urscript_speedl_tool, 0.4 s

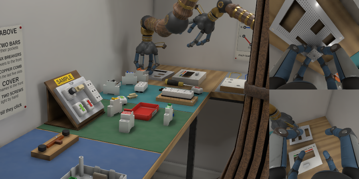R 328 294 2125, -54 69 48, 84 51 20, 109, tips 0 -64 179, 64 0 179, 0 65 179, -64 0 179. L 79 492 2080, 0 100 1, 89 0 -45, 36, tips 0 28 178, 27 0 177, 0 -27 177, -28 0 177. Camera 526, 1 28 96, 100 -3 0

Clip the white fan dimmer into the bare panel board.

speedl(in_tool([0.002, 0.000, 0.004, 0.00, 0.00, 0.00]), a=5) # right
rq_move(112) # right
set_thumb([0.000, 0.000, 0.000]) # right
set_index([0.000, 0.000, 0.000]) # right
set_middle([0.000, 0.000, 0.000]) # right
set_ring([0.000, 0.000, 0.000]) # right
speedl(in_tool([0.002, -0.003, -0.029, 0.00, 0.00, 0.00]), a=5) # left
rq_move(209) # left
set_thumb([0.000, 0.063, 0.034]) # left
set_index([0.086, 0.001, 0.053]) # left
set_middle([-0.001, -0.088, 0.051]) # left
set_ring([-0.089, 0.001, 0.053]) # left
